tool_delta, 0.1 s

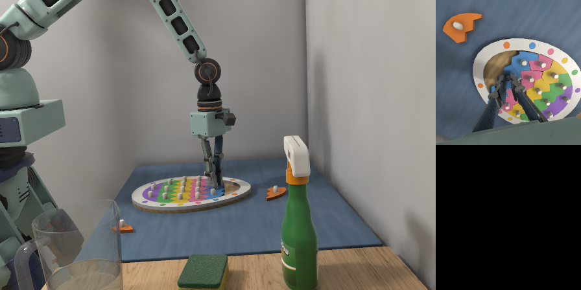R -29 330 1107, 0 100 0, -63 0 -77, 12. Base. Camera 373, -1 21 98, 100 6 0

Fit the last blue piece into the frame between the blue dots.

R499501500500500500488 B500500500
